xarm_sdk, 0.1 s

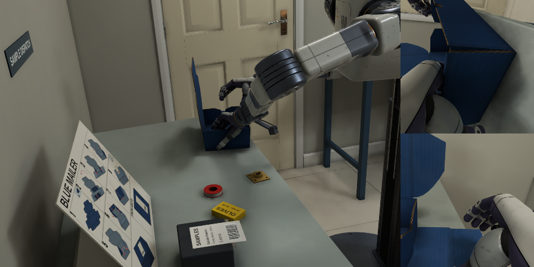R 479 -338 864, 54 40 -74, 84 -35 42, 77, tips 15 -6 124, 21 86 125, 4 86 125, -12 86 122, -27 89 109. L 529 -12 832, 66 -5 -75, 4 100 -3, 56, tips 14 -12 125, 21 -82 125, 4 -83 125, -13 -83 122, -28 -85 109. Base. Camera 514 1348 1440, 6 -92 -39, -100 -2 -9
right.set_servo_cartesian([479.5, -337.7, 864.0, 150.8, -31.5, 83.4])
right.set_gripper_position(679)
right.move_thumb(15.3, -5.5, 124.5)
right.move_index(21.4, 86.5, 125.2)
right.move_middle(3.8, 85.8, 125.2)
right.move_ring(-12.1, 86.4, 121.7)
right.move_little(-27.3, 89.2, 109.0)
left.set_servo_cartesian([529.0, -12.4, 832.0, -177.8, 41.2, 178.9])
left.set_gripper_position(497)
left.move_thumb(14.3, -11.5, 124.7)
left.move_index(20.7, -82.4, 125.0)
left.move_middle(3.7, -82.9, 125.4)
left.move_ring(-12.5, -83.2, 121.6)
left.move_little(-27.6, -85.4, 109.1)
base.move(0.0, 0.0, 0.0)

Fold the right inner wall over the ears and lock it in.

right.set_servo_cartesian([470.8, -357.0, 863.9, 149.8, -31.1, 83.2])
right.set_gripper_position(545)
right.move_thumb(15.3, 6.3, 124.4)
right.move_index(21.4, 81.2, 125.3)
right.move_middle(3.8, 80.6, 125.2)
right.move_ring(-12.1, 79.2, 121.7)
right.move_little(-27.3, 83.9, 109.3)
left.set_servo_cartesian([529.9, -15.5, 831.4, -178.6, 38.7, 181.2])
left.set_gripper_position(505)
left.move_thumb(14.4, -11.3, 124.7)
left.move_index(20.7, -82.5, 124.9)
left.move_middle(3.8, -83.0, 125.3)
left.move_ring(-12.5, -83.6, 121.6)
left.move_little(-28.1, -85.1, 109.1)
